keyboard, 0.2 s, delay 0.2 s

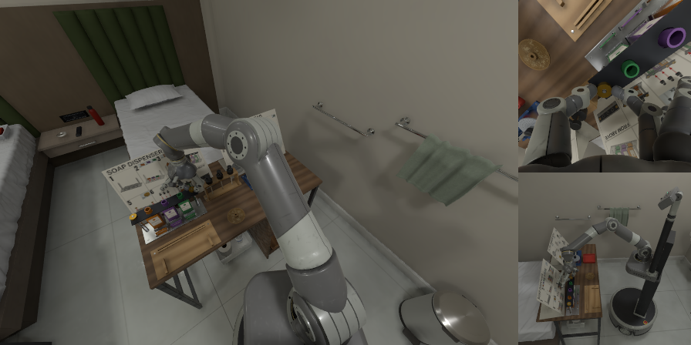R -321 676 522, -1 100 1, -99 -1 17, 24, tips 0 -26 175, 30 122 160, 0 22 177, -30 118 163. Base. Camera 823, 0 74 68, 100 0 0

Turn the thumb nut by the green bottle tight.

> a1 e20 x18 thumb 0 9 -4 index 0 -8 7 middle 0 -13 -6 ring 0 -8 6
